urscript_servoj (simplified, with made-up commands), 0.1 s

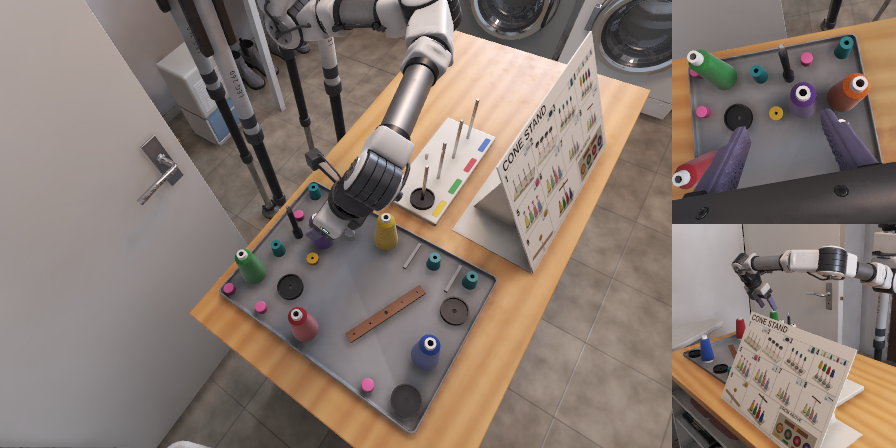R joints -23 110 97 86 40 89 99, 664 -240 189, -47 -18 -86, -35 94 0, 69. Torso joints 688. Base. Camera 1020 -397 820, -45 23 -86, 60 79 -11
servoj([-0.3962, 1.9113, 1.6963, 1.5070, 0.7003, 1.5580, 1.7364])
rq_move(96)
set_torso([0.688])
set_base([0.000, 0.000, 0.0000])

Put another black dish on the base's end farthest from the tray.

servoj([-0.3536, 1.8964, 1.7219, 1.5287, 0.7072, 1.4153, 1.5630])
